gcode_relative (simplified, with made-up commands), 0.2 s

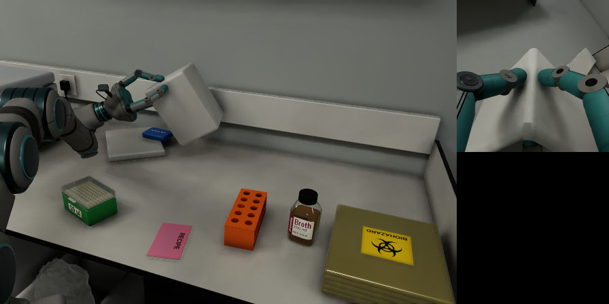R 660 -448 268, -28 -87 41, -42 -27 -87, 21, tips 0 -19 177, 15 9 177, -22 10 178. Camera -427 -146 569, 82 -40 -42, -43 -90 3

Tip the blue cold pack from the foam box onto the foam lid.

G91 G1 X2.1 Y5.1 Z-0.9 A-1.3 B0.7 C0.0 S6.3
